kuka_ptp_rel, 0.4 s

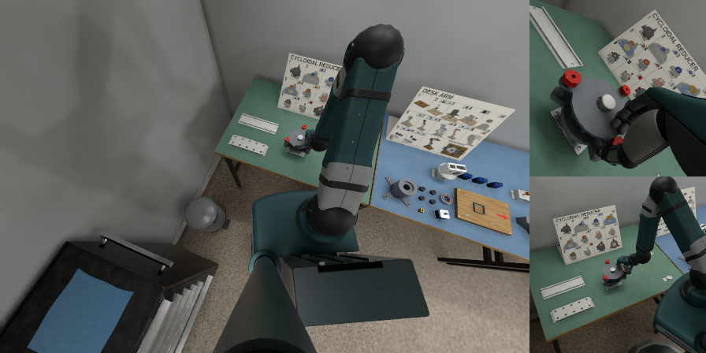R joints 13 47 134 -38 -6, 469 -84 126, -1 -6 -100, 99 -16 0, 30, tips 17 24 124, 21 69 125, 4 69 125. Torso joints 801. Base. Camera -3 171 926, 36 -2 -93, -7 -100 0

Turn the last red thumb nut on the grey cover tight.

PTP_REL {A1 -0.08, A2 0.76, A3 0.98, A4 -3.31, A5 -14.35}
GRIP(30.2)
SET_thumb({thumb_x -3.0, thumb_y -1.4, thumb_z 0.0})
SET_base({forward 0.2, left 0.0, turn_left 0.04})
